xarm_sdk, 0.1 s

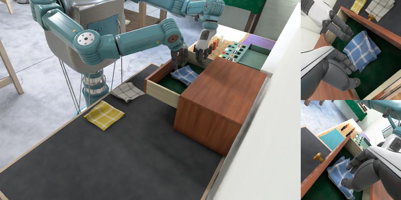R 555 50 190, 9 5 -100, -4 100 5, 24, tips 15 27 124, 21 67 126, 4 67 125. L 614 176 190, 20 26 -94, -9 96 25, 22, tips 15 -28 124, 21 -65 125, 4 -65 125. Base. Camera 926 -669 687, -43 61 -67, 78 62 6
right.set_servo_cartesian([555.1, 50.2, 190.4, 177.3, 5.0, -178.0])
right.set_gripper_position(215)
right.move_thumb(15.3, 27.5, 124.5)
right.move_index(21.0, 66.6, 125.6)
right.move_middle(4.0, 66.9, 125.2)
left.set_servo_cartesian([614.4, 175.7, 190.5, 165.2, 12.3, -177.9])
left.set_gripper_position(197)
left.move_thumb(14.8, -28.2, 124.4)
left.move_index(20.9, -65.5, 125.4)
left.move_middle(4.3, -65.3, 125.3)
base.move(0.0, 0.0, 0.0)

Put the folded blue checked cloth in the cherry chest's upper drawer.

right.set_servo_cartesian([569.5, 56.1, 174.3, 178.1, 4.5, -177.9])
right.set_gripper_position(214)
right.move_thumb(15.2, 27.6, 124.5)
right.move_index(20.9, 66.2, 125.7)
right.move_middle(3.9, 66.5, 125.2)
left.set_servo_cartesian([622.0, 173.3, 175.9, 163.5, 17.1, -177.8])
left.move_thumb(14.7, -27.5, 124.6)
left.move_index(21.1, -66.2, 126.0)
left.move_middle(4.3, -65.4, 125.8)
